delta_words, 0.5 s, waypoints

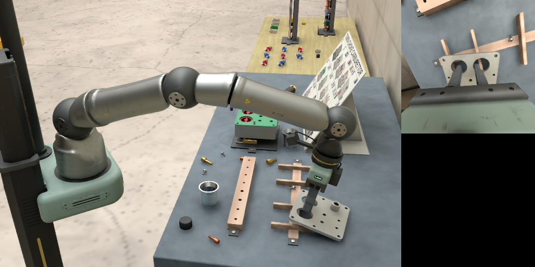R 238 697 939, -22 98 2, 39 7 92, 30. Base. Camera 746, -2 47 88, 100 4 0

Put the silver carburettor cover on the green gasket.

R left 1 down 10 away 5 tipaway 2 B500500500
